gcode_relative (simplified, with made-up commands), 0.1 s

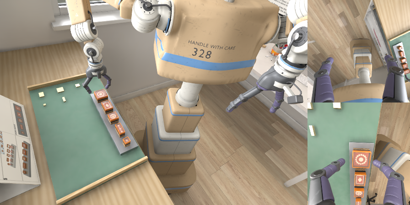R -10 -472 93, 0 0 -100, -44 90 0, 69, tips 0 -43 144, 0 43 145. L 345 37 386, 0 0 -100, 0 -100 0, 126, tips 0 75 146, 0 -74 147. Base. Camera 670 -359 767, -66 17 -74, 10 98 15

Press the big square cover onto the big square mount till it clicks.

T1 G91 G1 X-3.6 Y-15.1 Z9.0 A0.0 B0.0 C0.0 S69.6
